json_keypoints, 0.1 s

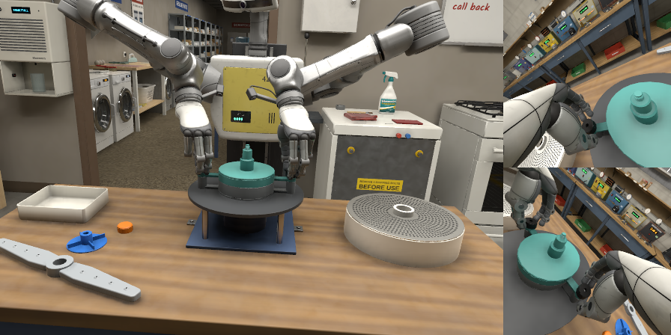R 550 -103 973, -1 1 -100, 94 35 -1, 35, tips 14 25 134, 25 76 136, 7 76 135, -11 45 63. L 552 107 975, 0 0 -100, -94 -35 0, 34, tips 14 -25 134, 26 -75 136, 7 -75 135, -11 -45 63. Base. Camera 1382 57 1245, -95 -5 -31, -6 100 4
{"right": {"points": [551.4, -103.8, 1092.7, 524.6, -112.8, 973.0, 575.7, -93.6, 972.5], "thumb": [14.4, 25.2, 133.6], "index": [25.2, 75.7, 135.6], "middle": [6.9, 76.3, 135.2], "ring": [-10.7, 44.6, 62.7]}, "left": {"points": [552.2, 106.9, 1095.1, 526.7, 98.0, 975.2, 576.9, 116.9, 975.1], "thumb": [14.4, -24.9, 134.0], "index": [26.2, -74.9, 135.8], "middle": [7.3, -74.5, 135.0], "ring": [-10.8, -44.5, 63.0]}, "base": [0.0, 0.0, 0.000]}

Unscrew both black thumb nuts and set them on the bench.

{"right": {"points": [551.6, -101.2, 1093.9, 521.2, -98.1, 974.1, 580.3, -104.1, 973.7], "thumb": [13.7, 23.7, 133.7], "index": [25.1, 80.0, 135.2], "middle": [6.8, 78.1, 135.2], "ring": [-10.8, 43.8, 68.6]}, "left": {"points": [551.8, 109.6, 1094.0, 521.4, 112.3, 974.1, 581.2, 106.3, 973.8], "thumb": [14.2, -22.7, 134.3], "index": [26.2, -77.2, 135.8], "middle": [6.8, -79.5, 135.1], "ring": [-10.8, -43.5, 69.5]}, "base": [-0.2, 0.2, 0.001]}
